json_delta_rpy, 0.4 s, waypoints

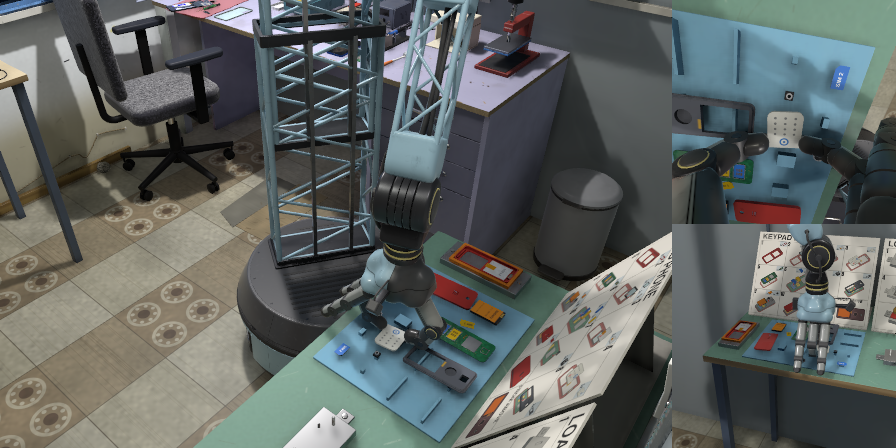R 764 -76 18, 1 0 -100, -75 -66 -1, 35, tips 0 -30 158, 30 122 159, 0 28 161, -30 121 160. Camera 1421 -356 798, -77 20 -61, 26 97 0

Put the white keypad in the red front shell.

{"arm": {"position": {"x": 0.0, "y": -0.1, "z": -0.1}, "rotation": {"roll": 0.6, "pitch": 0.2, "yaw": 0.0}, "grip": 0.22, "thumb": {"thumb_x": 0.0, "thumb_y": -0.7, "thumb_z": -0.8}, "index": {"index_x": 0.0, "index_y": -0.6, "index_z": 0.1}, "middle": {"middle_x": 0.0, "middle_y": -2.5, "middle_z": -1.6}, "ring": {"ring_x": 0.0, "ring_y": 0.7, "ring_z": -0.8}}}
